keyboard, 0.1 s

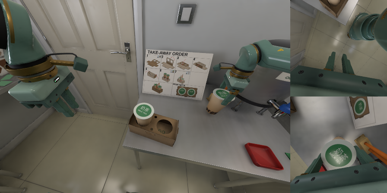R 393 340 356, 0 100 -1, 34 1 94, 93. L -225 231 185, 0 100 1, 5 1 -100, 22. Base. Camera 487, 0 69 72, 100 0 0

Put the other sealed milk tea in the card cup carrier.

R> a7 r20 s2 x8
